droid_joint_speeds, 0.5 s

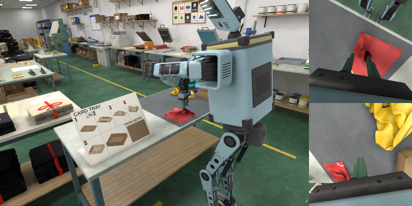R joints 78 26 -66 72 -103 92 41, 543 -160 948, -8 17 -98, -1 -99 -17, 0. L joints 96 21 -114 112 74 -60 -73, 341 36 878, 0 -13 -99, -21 97 -13, 35. Torso joints 505. Base. Camera -513 1046 1474, 71 -58 -40, -65 -76 -5

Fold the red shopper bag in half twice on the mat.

[0.00, 0.00, 0.00, 0.00, 0.00, 0.00, 0.00, 1.00, 0.04, 0.07, 0.05, 0.17, 0.02, -0.14, 0.62, 0.67, 0.000, 0.000, 0.000, 0.000]
